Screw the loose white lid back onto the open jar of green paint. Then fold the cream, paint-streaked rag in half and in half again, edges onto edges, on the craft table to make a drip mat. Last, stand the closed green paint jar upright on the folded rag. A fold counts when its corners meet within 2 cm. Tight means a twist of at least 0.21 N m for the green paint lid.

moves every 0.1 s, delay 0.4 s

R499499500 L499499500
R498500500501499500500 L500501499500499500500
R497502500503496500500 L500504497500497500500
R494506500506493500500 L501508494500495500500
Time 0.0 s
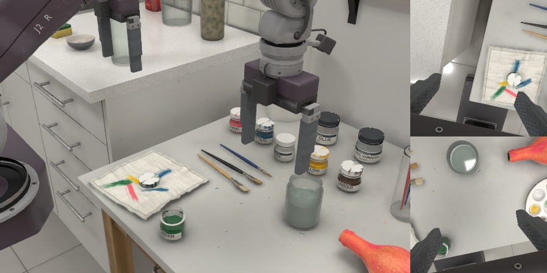C530 R524602411500600500565500424110e472508385 L448592492500600500564500424110e400500458

R492509500508489500500 L503511492500493500500
R490511501510486500500 L504514490500491500500
R489512501512485500500 L505516489500489499500
R489513501513484500500 L505517489500489499500
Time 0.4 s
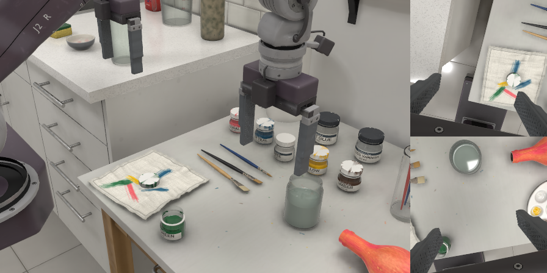C530 R523603411499600504569503427110e471507384 L449594491500600500567500426110e400500458

R489513501512484499500 L504517489500489500500
R488513501512484499500 L504516489500489500500
R487512501512484500500 L504516490500489500500
R487512501512484500500 L504516489500489499500
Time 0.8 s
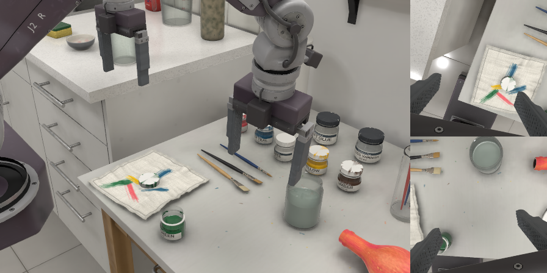C530 R520608411497598518581513442110e471506381 L451600487500600500576500435110e403501457

R488512501512484500500 L505517489500489499500
R488512501512484500500 L505517489500489499500
R487512501512484500494 L505516489500490500493
R487512500512484500500 L504516490500490500500
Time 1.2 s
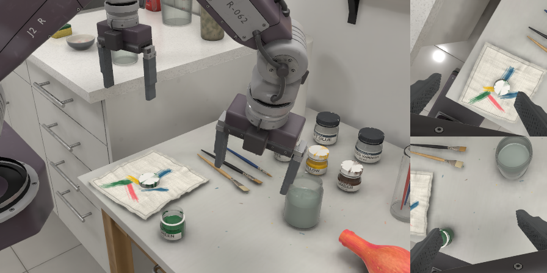C530 R514615412491593535592521468110e475508376 L453608482500600500587500450110e407504457

R487512500512484500488 L504516490500489500494
R487511500513484500500 L504517489500489499500
R486511500513484500495 L504517490500489499495
R486512500512484500500 L504517490500489499500
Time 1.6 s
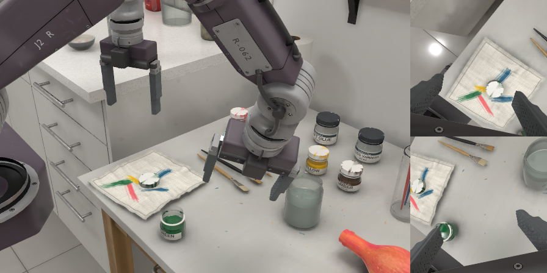C530 R510620412481586548597525494110e481513372 L456615478499600500593501464103e411507456

R486512500512484500495 L505516490500489500494
R487511499512485499500 L505516489500489500500
R487511499512485499495 L505516489500490499494
R486512499512484500500 L504516490500490499500
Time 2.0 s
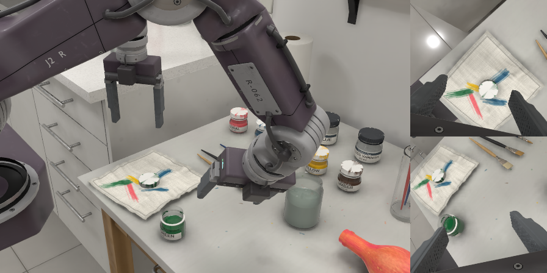C530 R504625412468576556595524521093e487523369 L458623473500600500598500480092e415511455

R486512499511484500495 L504517490499489500495
R486511499511484500500 L504517490499489500500
R487511499512485500497 L504517489500489499497
R487511498512485500500 L504516489500490499500
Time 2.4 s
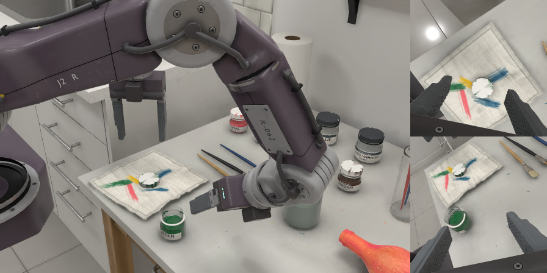C530 R499631412455566560587517546083e493534368 L460630469500600500600500496080e419515453

R487511497511486500500 L504515490500490500500
R489509498509488500500 L503512492500492500500
R492506499506491500500 L502508495500494499500
R495503500504495499500 L501504497
